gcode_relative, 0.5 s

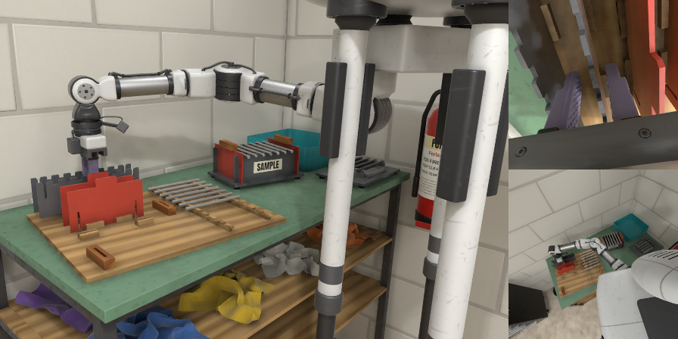R 586 541 92, 0 0 -100, -98 -21 0, 26. Base. Camera -523 687 413, 85 -46 -26, -47 -88 2

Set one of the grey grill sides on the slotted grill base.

G91 G1 X0.1 Y-0.1 Z-2.1 A0.0 B0.0 C0.0 S0.4
